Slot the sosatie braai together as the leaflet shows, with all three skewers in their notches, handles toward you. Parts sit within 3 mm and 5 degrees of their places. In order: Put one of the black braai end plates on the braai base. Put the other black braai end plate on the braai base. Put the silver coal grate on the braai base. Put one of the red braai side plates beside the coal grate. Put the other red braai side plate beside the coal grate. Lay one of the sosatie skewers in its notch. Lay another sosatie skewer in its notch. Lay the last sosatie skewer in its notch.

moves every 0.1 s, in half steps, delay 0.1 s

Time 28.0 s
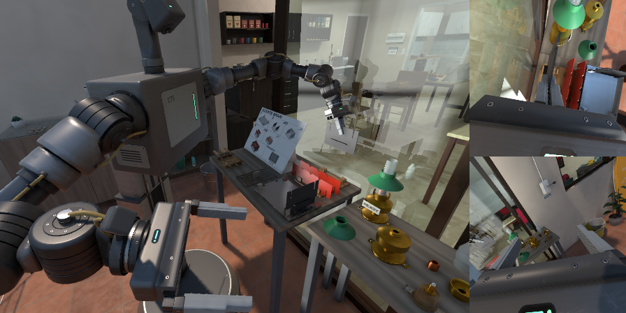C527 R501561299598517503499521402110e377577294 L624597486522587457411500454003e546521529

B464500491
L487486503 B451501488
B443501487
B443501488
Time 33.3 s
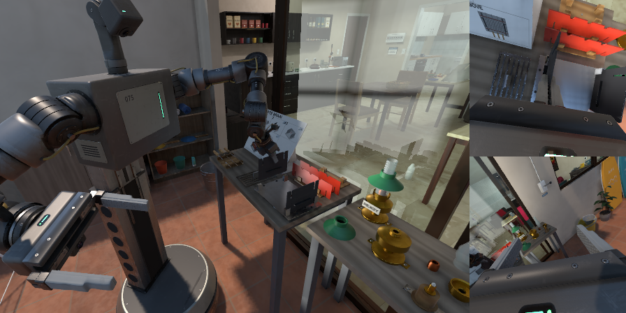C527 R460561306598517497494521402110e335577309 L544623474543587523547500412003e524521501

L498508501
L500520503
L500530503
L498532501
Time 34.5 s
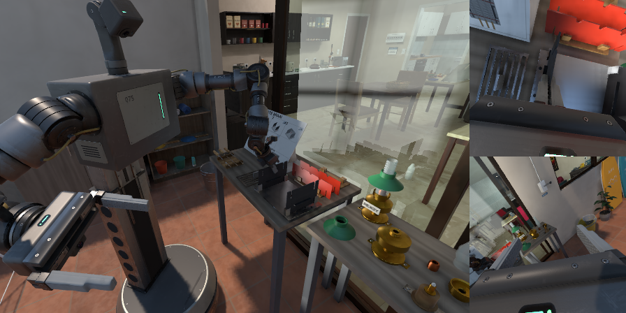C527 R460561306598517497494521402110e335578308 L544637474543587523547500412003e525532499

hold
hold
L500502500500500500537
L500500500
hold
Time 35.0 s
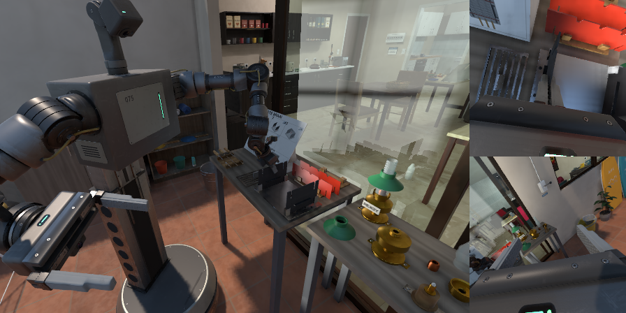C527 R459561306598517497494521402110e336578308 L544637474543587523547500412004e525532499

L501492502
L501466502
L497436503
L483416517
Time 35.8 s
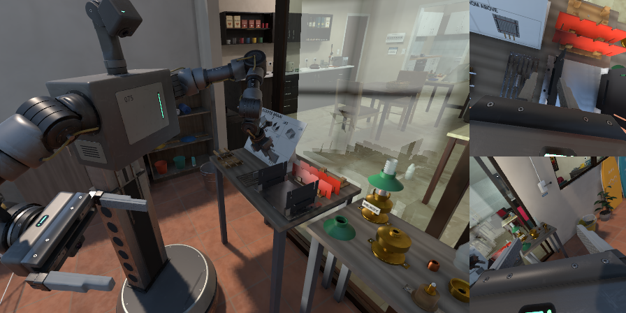C527 R459561306599517497494521402110e335578309 L538621480543588522546500411040e523519507

L442566567498502507500
L456566550498502507500
L468556536
L479540524498500504500
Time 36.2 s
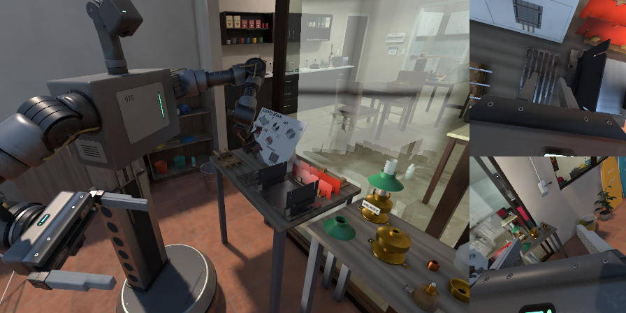C527 R460561306598517497494521402110e335578309 L527633494539590520545500411040e523527517

L485526513
L494512505
hold
hold
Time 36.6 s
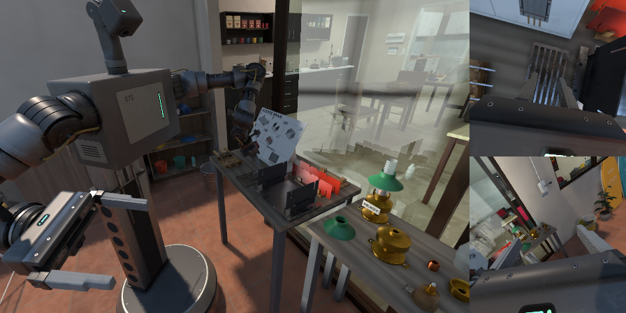C527 R459561306598517497494521402110e335577309 L524637497538590520545500411040e523533520

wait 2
L500520500
L501542502e499544508
L501560502500502500500e495566515
L501562502e495566518
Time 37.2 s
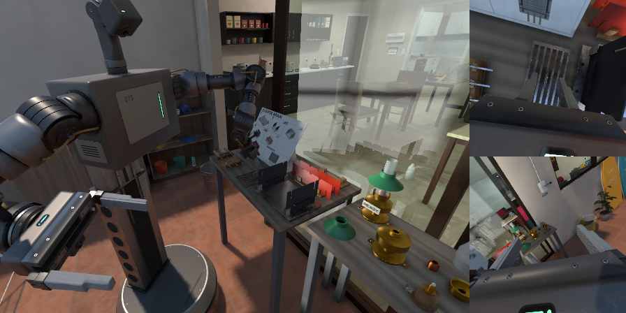C527 R459561306598517497494521402110e335577309 L524641497538590520545500411040e523536521

L500556500e492562518
L500548500e489558521
L500534500e490542516
L500524500e497522508
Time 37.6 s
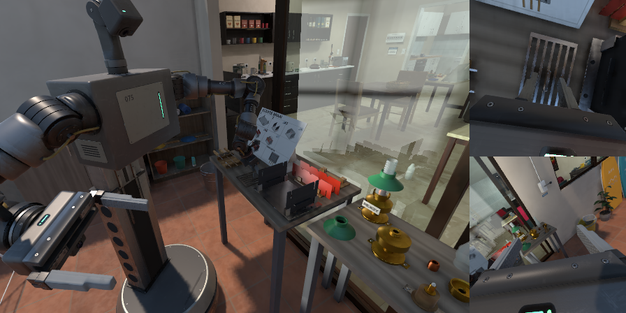C527 R460561306598517497494521402110e335577309 L524652497538590520545501411040e521549524

hold
hold
hold
L498500501500500500460
hold
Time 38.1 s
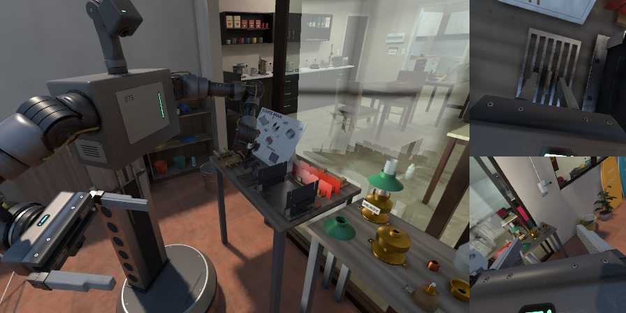C527 R460561306598517497494521402110e335577309 L524655497538590519545500411040e521551525

hold
hold
hold
hold
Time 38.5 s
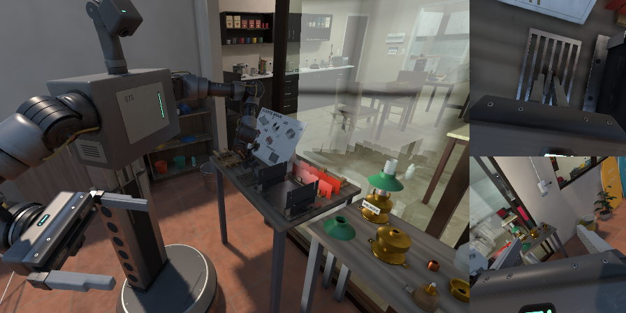C527 R459561306598517497494521402110e335577309 L524655497538590519545500411008e521551525

L500494500
L500468500
L500436500
L502404499
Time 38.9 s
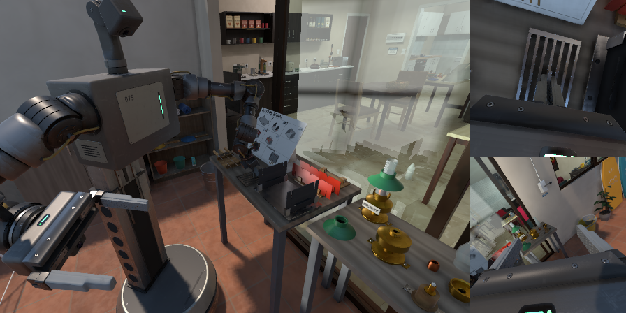C527 R460561306598517497494521402110e335577309 L524655497538590519545500410006e521550525

L499384498e506402495
L503374497499504498500e500376494
L506378495500508500500
L515406490502520499500
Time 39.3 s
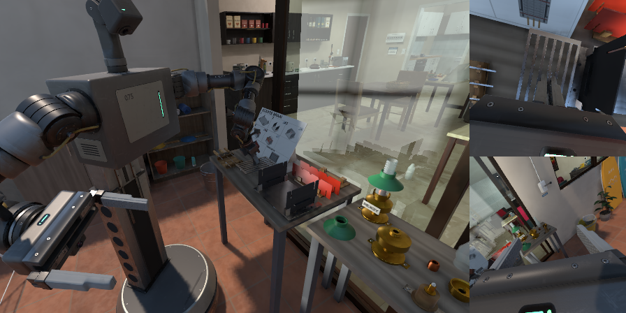C527 R460561306598517497494521402110e335577309 L524633497538591518544499410006e522533525

L525432480502534499500
L531464478500542500500
L533480477500542500500
L531490475500542500500
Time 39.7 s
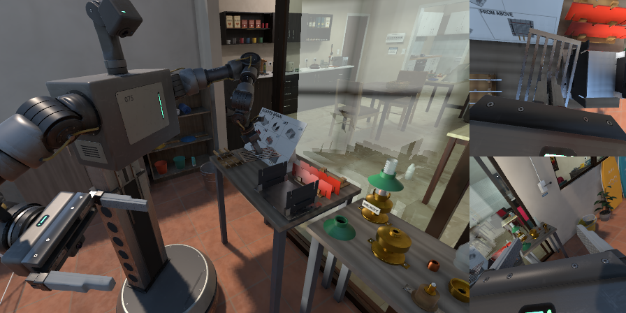C527 R459561306598517497494521402110e335577309 L528619494541591511526500403006e518522532

L529494475500544500500
L529496475500542500500
L529496475499542498500
L529498475499542498500
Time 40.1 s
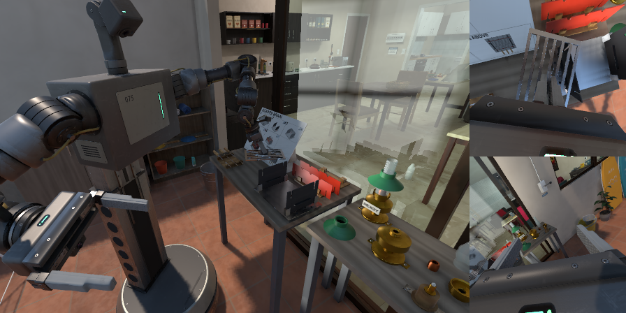C527 R460561306598517497494521402110e335577309 L533618490542591500500500400006e515524541

L527498476499542498500
L526498475500542500500
L527496473500544500500
L526498469500542500500
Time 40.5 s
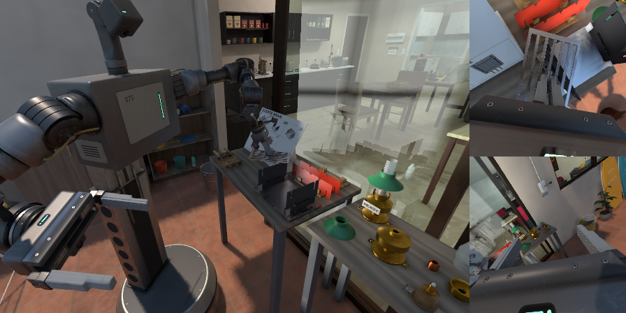C527 R460561307598517497494521402110e335577309 L540618484540591487469500405006e512527548

L526498466499542498500
L525498462499542498500
L527498458500544500500
L526500448500544500500
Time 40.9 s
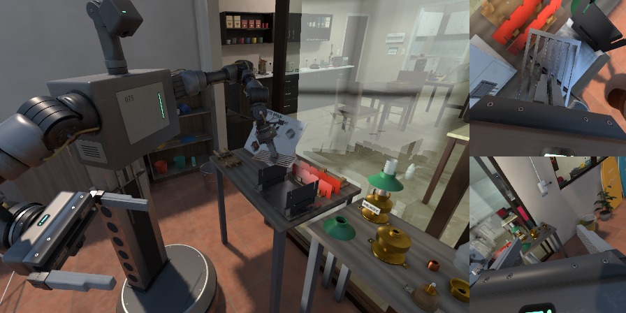C527 R460561306598517497494521402110e335577309 L545618478535590476443500418006e511529550

L525500438500542500500e522496459
L525502422500538500500e531498441
L524502412500536500500e534498427
L518502415499530498500e530502431
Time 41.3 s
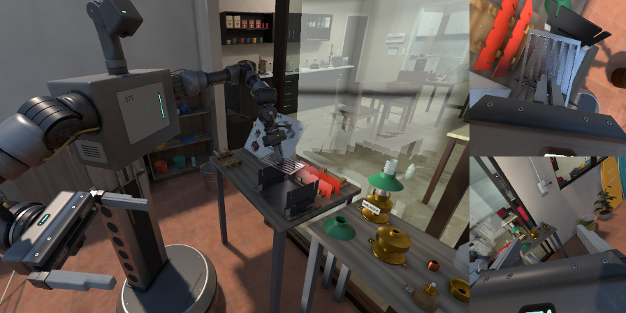C527 R460561307598517497494521402110e335577309 L550619466526591467422500437006e515530542

L513504430499524498500e522500443
L509500452499516498500
L505498472500510500500
L502496487
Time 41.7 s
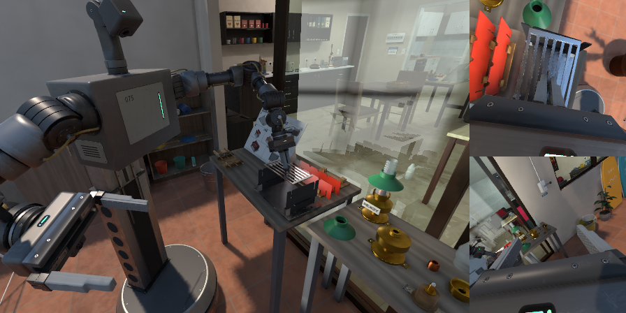C527 R460561306598517497494521402110e335577309 L553620452521591463413500451006e520530530

hold
L500498500
hold
hold
L500496500493500495500
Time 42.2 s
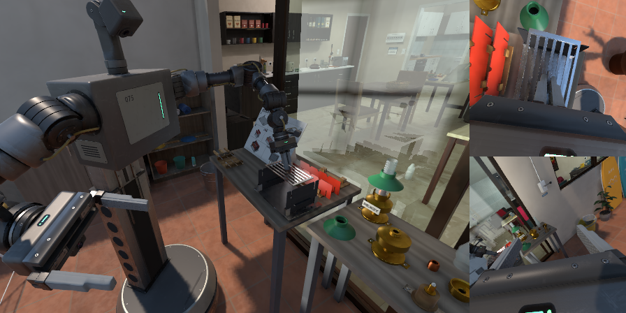C527 R460561306598517497494521402110e335577309 L554620450519591462412500453006e521530528

L500498500485500492500
L498508501481500490500
L498518504482500492500
L497524505489500494500
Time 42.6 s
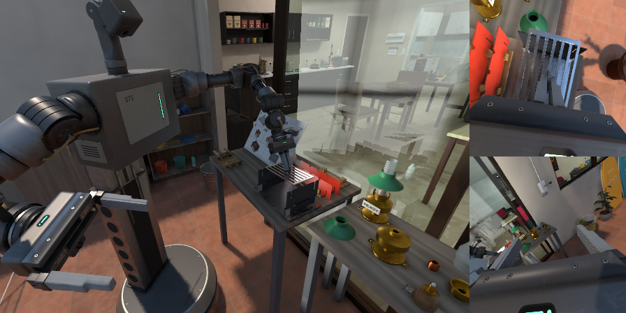C527 R460561306598517497494521402110e335577309 L554621450524586454411500454006e519533533

L497528505
L497530503503500500500
L498536501505500503500
L502542499511500506500
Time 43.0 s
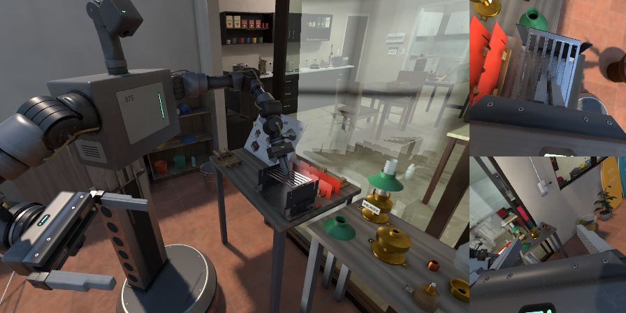C527 R460561306598517497494521402110e335577309 L554627450525584453411500454006e518538536

L502550499515500508500
L502552496515500508500
L499552498512500505500
L500538500
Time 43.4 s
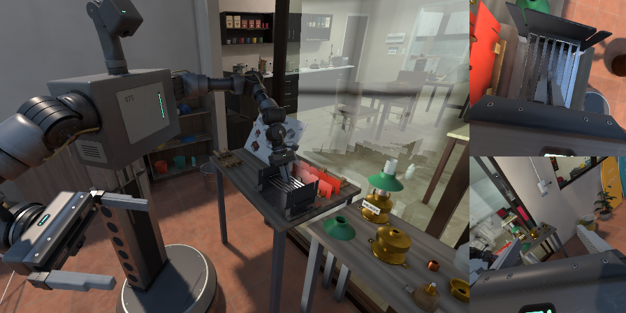C527 R460561306598517497494521402110e335577309 L554637450520590461411500454006e521542528

L498526501
L498514501
L498510501
hold
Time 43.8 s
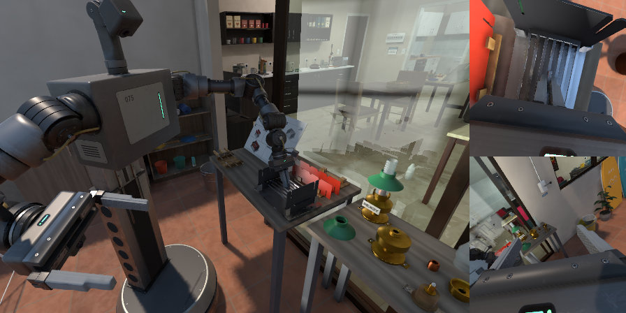C527 R460561307598517497494521402110e335577309 L554642450520590462411500454006e521545525

hold
hold
hold
L500502500501500502534
hold
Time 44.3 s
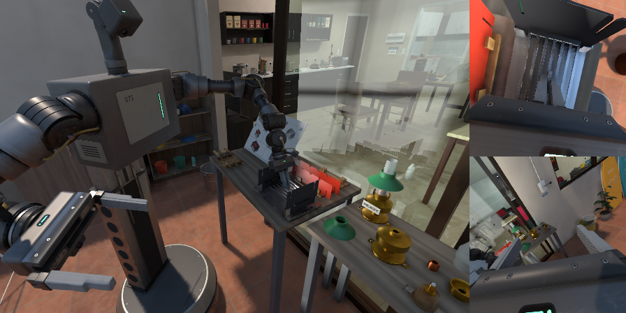C527 R459561306598517497494521402110e335577309 L554643450520590462411500454006e521546526

L500500500
L500492500
L500468500
L498442501e499458511
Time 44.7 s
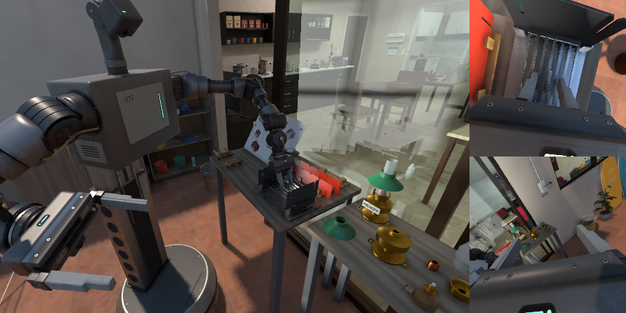C527 R460561306598517497494521402110e335577309 L554642450519591462411500454040e521545525

L501412502e499440514
L507400505e496434514
L536416516499500498500e493450519
L565450531497500497500e493474519
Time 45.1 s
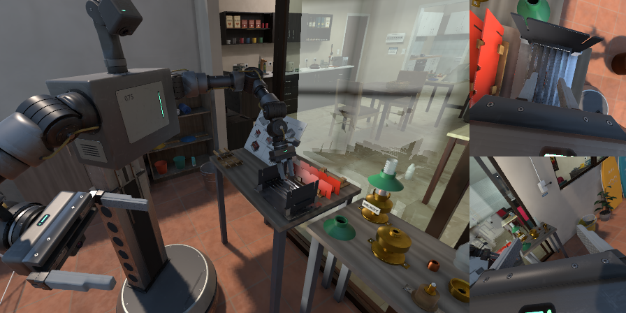C527 R459561306598517497494521402110e335577309 L554628450520590462411500454040e521535528

L581490541495500497500e495498515
L581514541e500514506
L563532535496500498500e502524499
L547532523e505526493
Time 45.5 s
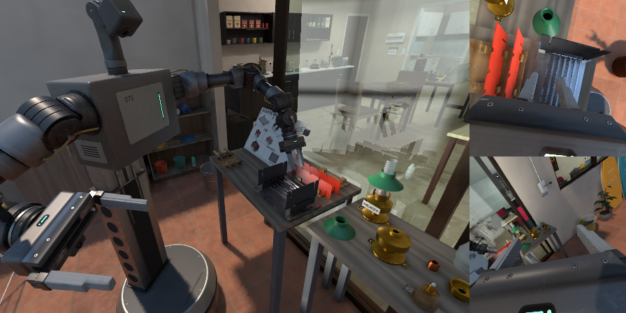C527 R459561306598517497494521402110e335577309 L566622456521589460411500454040e520533530

L529526515
L517518507499498498500
L508508503
L501504502
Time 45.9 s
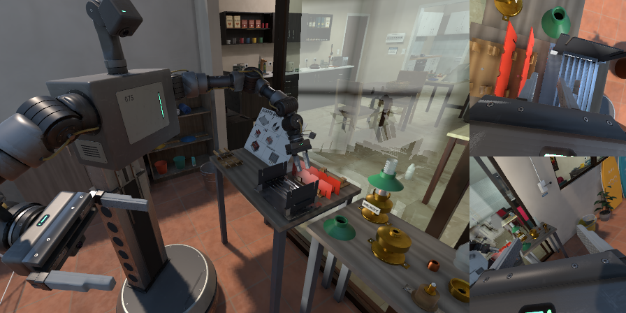C527 R459561306598517497494521402110e335577309 L575628460522588459412500453040e521538529

hold
hold
hold
L522506513
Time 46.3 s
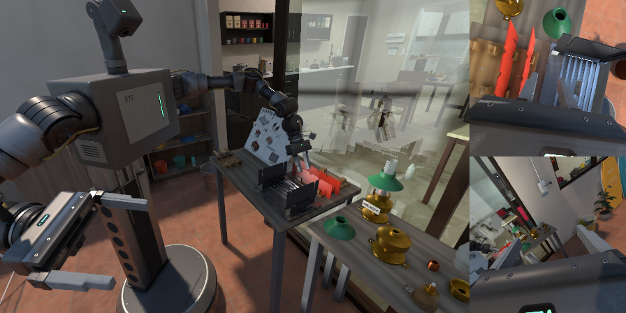C527 R459561306598517497494521402110e335577309 L575629460522588458412500453040e521538529

L544514525500502500500
L559526533
L560538532
L543552521
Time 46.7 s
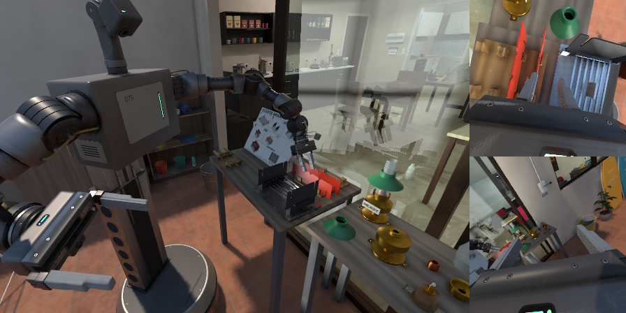C527 R459561306598517497494521402110e335577309 L583632465522588458411500454040e521540527

L521560511
L504558502
L500550503
L500536500
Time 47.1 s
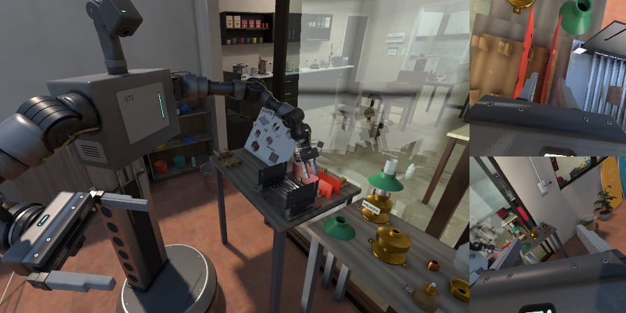C527 R459561306598517497494521402110e335577309 L587643467522588458411500454040e522549521

L500524500
hold
L500504500
hold
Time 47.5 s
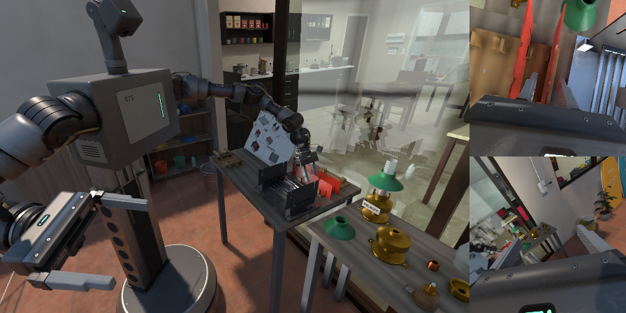C527 R459561306598517497494521402110e335577309 L587647467522588458411500454040e522553519

hold
L501500502500500500460
hold
L498500501
hold
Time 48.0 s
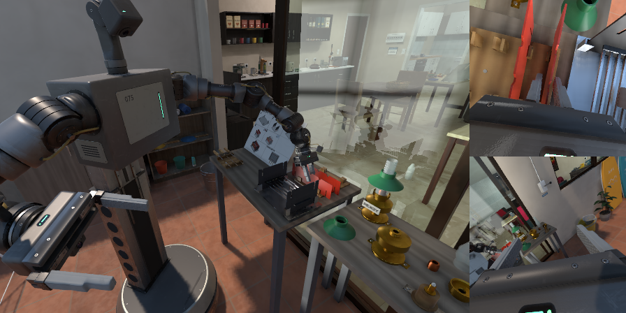C527 R460561306598517497494521402110e335577309 L587647467522588458411500454023e522553519

hold
L500498500
L500486500
L500462500
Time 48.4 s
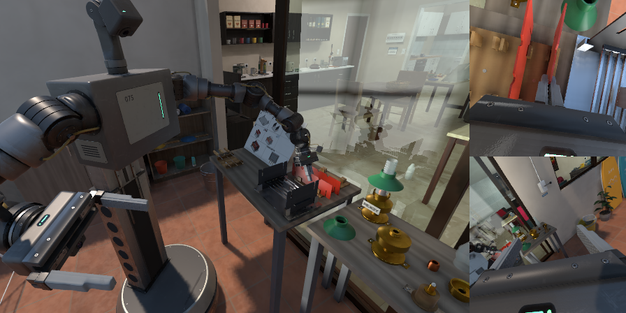C527 R460561306598517497494521402110e335577309 L587648467522588458411500454003e522553519

L500428500
L500402500
L499388498
L497384497
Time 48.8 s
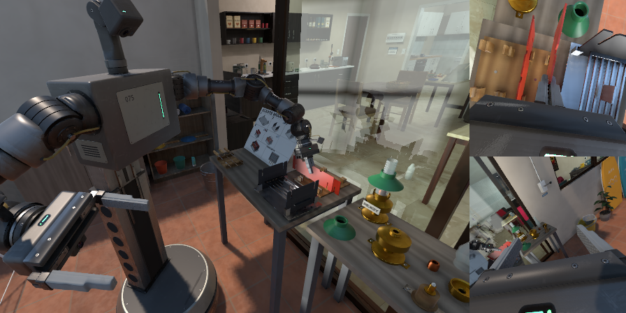C527 R460561306598517497494521402110e335577309 L587637467522588458411500454003e522545523

L485394489
L460414476
L440444465
L430472460500500500500e492474521
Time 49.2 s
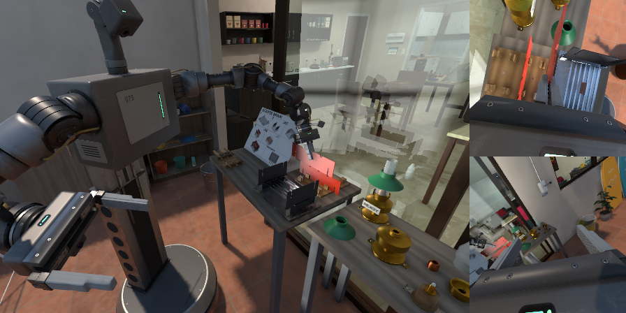C527 R460561306598517497494521402110e335577309 L583616464522588458411500453003e521533529

L434492462e495488512
L445502468e497494508
L460502476e498498504
L473500484
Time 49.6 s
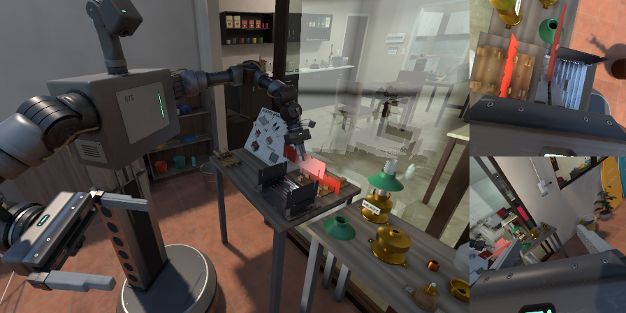C527 R460561306598517497494521402110e335577309 L571615458522588459412500453003e520529532

L484498490
hold
hold
hold
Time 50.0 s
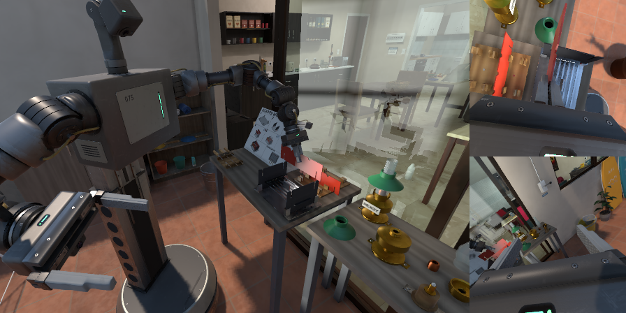C527 R460561306598517497494521402110e335577309 L568615456522588458411500454003e520529532

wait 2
L497502500
L497510500
L499524498
L500536500
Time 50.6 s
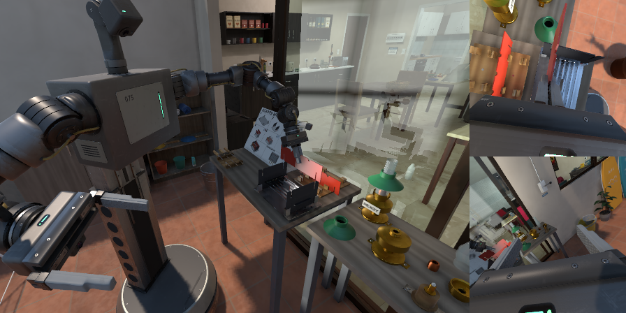C527 R460561306598517497494521402110e335577309 L568616456522588458411500454003e520530532

L498546501
L498548501
L498550501
L500550500
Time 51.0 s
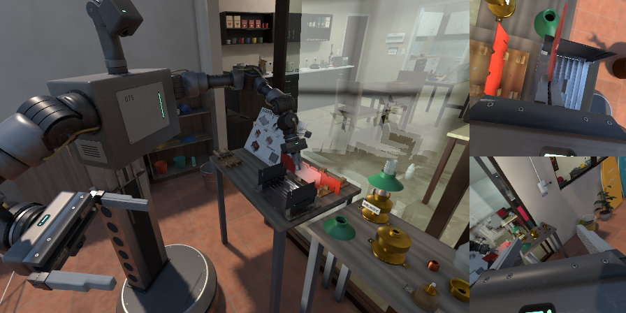C527 R460561306598517497494521402110e335577309 L568625456522588458411500454003e520535530

L498548501
L498544501
L498532501
L500520500
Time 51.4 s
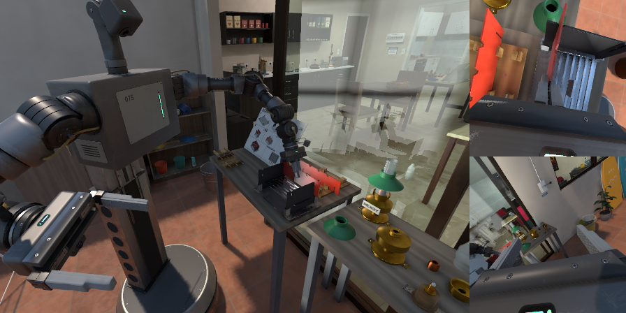C527 R460561306598517497494521402110e335577309 L568635456522588458411500454003e521542528

hold
hold
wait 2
L500502500500500500537
L500500500
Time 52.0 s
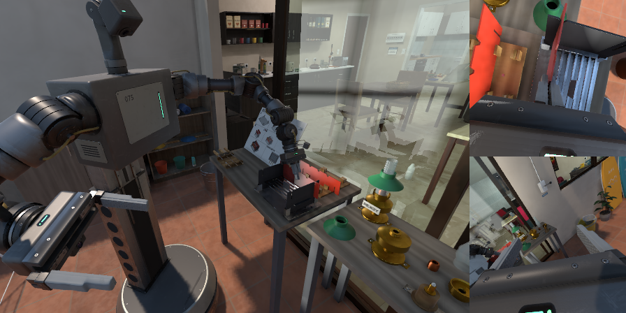C527 R459561306598517497494521402110e335577309 L568637456522588458411500453003e521543528

hold
L500492500
L500466500
L503436503e499454511
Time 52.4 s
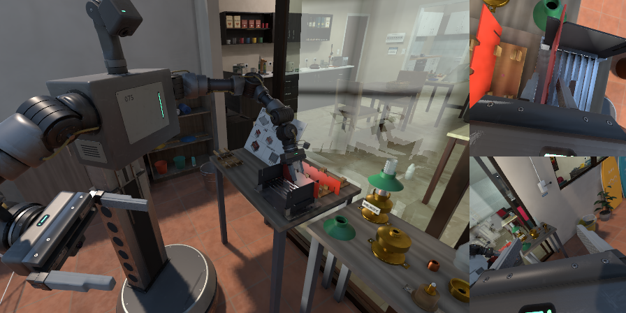C527 R459561306598517497494521402110e335577309 L568637456522588458411500454040e521543528

L518418511
L540422524
L563458538
L577500545
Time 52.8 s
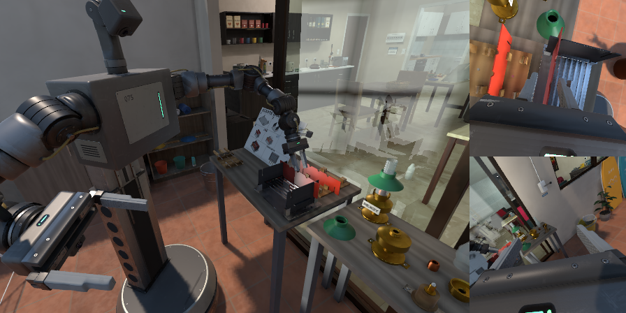C527 R459561306598517497494521402110e335577309 L570625457522588458411500454040e520534530

L571530541498500501500
L555538532
L531532520
L519520513
